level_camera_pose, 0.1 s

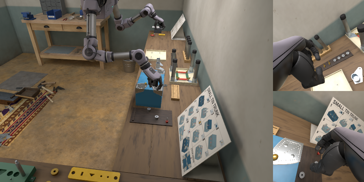R 116 630 1012, 1 100 0, 88 0 -48, 36, tips 15 21 125, 23 72 125, 5 72 125, -11 40 66, -27 38 60. L 225 500 1834, 5 100 -1, -100 5 6, 7, tips 15 -31 108, 22 -62 109, 5 -43 74, -11 -40 66, -27 -38 59. Base. Camera 1623, 0 55 84, 100 0 0
R529657503501600500588500452036t500500500i500500500m500500500r500500500l500500500 L556625709505600499400505506007t500500500i500500500m500500500r500500500l500500500 B500500500

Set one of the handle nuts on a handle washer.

R531665493501600499585499447035 L556625709505600500400505506007t500499500r500500499
